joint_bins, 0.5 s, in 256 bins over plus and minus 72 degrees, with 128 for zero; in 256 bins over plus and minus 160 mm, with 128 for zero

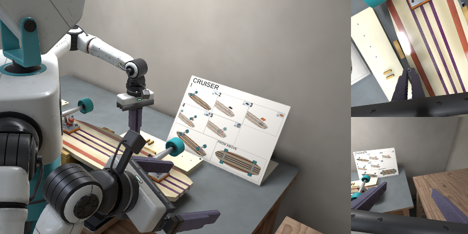R joints -8 46 64 141 -84 90 10, 365 -339 333, 81 41 -43, 36 -91 -19, 128. L joints 103 65 -110 117 -89 79 -20, 401 295 95, 1 -2 -100, -94 -33 0, 9. Torso joints 392. Base. Camera 151 -827 748, 30 84 -44, 95 -30 8

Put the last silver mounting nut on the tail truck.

128 128 128 128 128 128 128 255 127 97 134 120 136 125 117 17 128 128 128 128
